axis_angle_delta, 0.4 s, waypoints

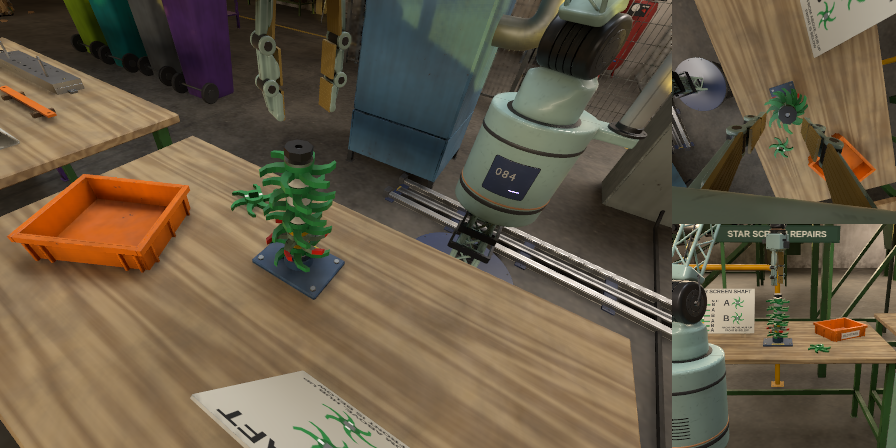R 733 -326 1149, 0 0 -100, 90 -43 -1, 71. Base. Camera 1098 -48 1320, -65 -36 -68, -54 84 8

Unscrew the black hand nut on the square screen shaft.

position: 0.6 -0.1 -0.2; rotation: -0.01 0.00 -1.00 30.3
base: 0.0 0.1 0.0
